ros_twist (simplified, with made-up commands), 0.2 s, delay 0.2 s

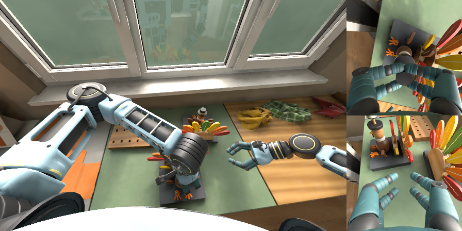R 323 -231 134, 2 73 -68, 100 -1 2, 23, tips 19 -20 131, 19 20 131, -19 20 131, -19 -20 131. L 227 -20 161, 0 0 -100, 85 53 0, 0, tips 19 7 105, 19 -8 106, -19 -11 108, -19 11 108. Base. Camera 128 5 631, 62 6 -78, 9 -100 0

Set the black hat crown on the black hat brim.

right_twist: {linear: {x: 0.000, y: 0.000, z: 0.000}, angular: {x: 0.00, y: 0.00, z: 0.00}}
right_gripper: {position: 0.023}
right_thumb: {thumb_x: 0.000, thumb_y: 0.000, thumb_z: 0.000}
right_index: {index_x: 0.000, index_y: 0.000, index_z: 0.000}
right_middle: {middle_x: 0.000, middle_y: 0.000, middle_z: 0.000}
right_ring: {ring_x: 0.000, ring_y: 0.000, ring_z: 0.000}
left_twist: {linear: {x: -0.006, y: 0.003, z: -0.017}, angular: {x: -0.12, y: -0.05, z: 0.00}}
left_gripper: {position: 0.000}
left_thumb: {thumb_x: 0.000, thumb_y: 0.000, thumb_z: 0.000}
left_index: {index_x: 0.000, index_y: 0.000, index_z: 0.000}
left_middle: {middle_x: 0.000, middle_y: 0.000, middle_z: 0.000}
left_ring: {ring_x: 0.000, ring_y: 0.000, ring_z: 0.000}
cmd_vel: {linear: {x: 0.000, y: 0.000}, angular: {z: 0.00}}
